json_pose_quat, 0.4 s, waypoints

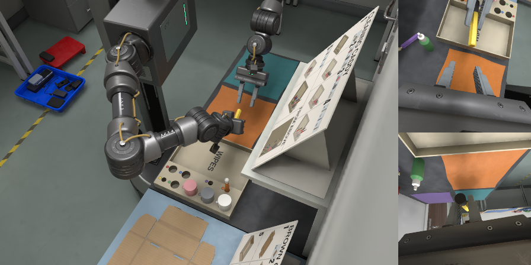R 435 -214 154, 3 70 -71, -99 -5 -9, 15. L 438 -105 149, -2 -61 -79, -100 3 0, 40. Base. Camera 735 -1026 1253, -29 53 -80, 92 39 -8
{"right": {"position": [0.435, -0.214, 0.154], "rotation": [0.292, -0.681, 0.626, 0.245], "gripper": 0.015}, "left": {"position": [0.438, -0.105, 0.149], "rotation": [0.234, 0.658, -0.680, 0.224], "gripper": 0.040}, "base": [0.000, 0.000, 0.000]}

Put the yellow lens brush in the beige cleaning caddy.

{"right": {"position": [0.421, -0.272, 0.165], "rotation": [0.350, -0.811, 0.447, 0.140], "gripper": 0.010}, "left": {"position": [0.439, -0.105, 0.149]}}
